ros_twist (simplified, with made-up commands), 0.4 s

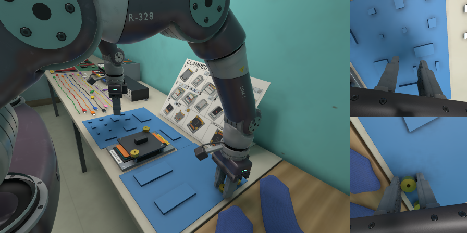R 503 -248 14, 0 0 -100, 26 96 0, 30. L 418 264 64, 0 0 -100, 43 90 0, 36. Base. Camera 137 -439 421, 58 67 -46, 78 -62 8

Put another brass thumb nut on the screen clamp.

right_twist: {linear: {x: -0.001, y: 0.000, z: 0.012}, angular: {x: 0.00, y: 0.00, z: 0.00}}
right_gripper: {position: 0.000}
left_twist: {linear: {x: 0.000, y: 0.000, z: 0.000}, angular: {x: 0.00, y: 0.00, z: 0.00}}
left_gripper: {position: 0.036}
cmd_vel: {linear: {x: 0.000, y: 0.000}, angular: {z: 0.000}}
